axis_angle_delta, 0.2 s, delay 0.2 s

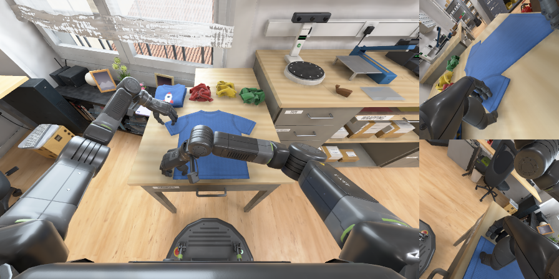R 337 130 795, 0 0 -100, -1 100 0, 37, tips 15 21 124, 21 72 125, 4 74 125, -12 72 122, -28 74 109. L 607 215 796, 7 -1 -100, -1 100 -1, 34, tips 15 -24 124, 21 -73 125, 4 -74 125, -12 -71 122, -28 -74 109. Base. Head 0 49. Camera 111 1 1325, 59 0 -80, 0 -100 0

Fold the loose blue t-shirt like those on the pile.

right position: 0.0 -0.4 -0.1; rotation: 0.95 0.32 0.04 0.2; gripper: 2.5; thumb: 0.0 0.6 0.0; index: 0.0 -0.6 0.1; middle: 0.0 -0.7 0.0; ring: 0.0 -0.5 0.0; little: 0.0 -0.5 0.0
left position: 0.0 -0.5 -0.2; rotation: 0.96 0.27 0.00 0.2; gripper: 2.4; thumb: 0.0 -0.4 0.1; index: 0.0 0.7 0.0; middle: 0.0 0.7 0.0; ring: 0.0 0.5 0.0; little: 0.0 0.5 0.0
base: 0.0 0.0 0.0
